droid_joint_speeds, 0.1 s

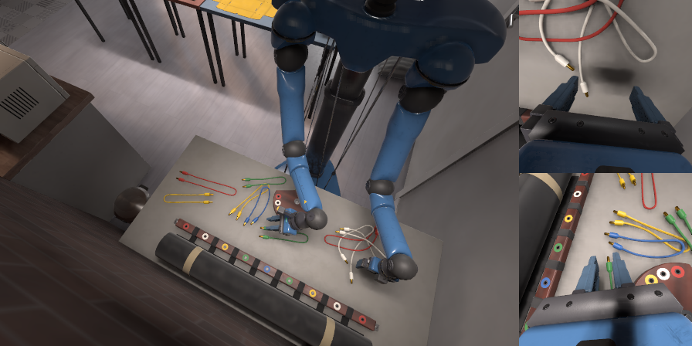R joints -36 27 77 -47 -112 -89, 551 -65 103, 22 -67 -71, -95 -32 0, 27. L joints 18 24 90 0 -114 -18, 541 367 78, 0 0 -100, 0 100 0, 94. Torso joints 677. Base. Camera 772 5 1080, -38 -20 -90, -43 90 -1

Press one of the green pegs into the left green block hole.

[0.03, -0.04, -0.34, 0.10, 0.28, 0.27, 0.71, 0.00, 0.00, 0.00, 0.00, 0.00, 0.00, 0.00, 0.001, 0.000, 0.000, 0.00]
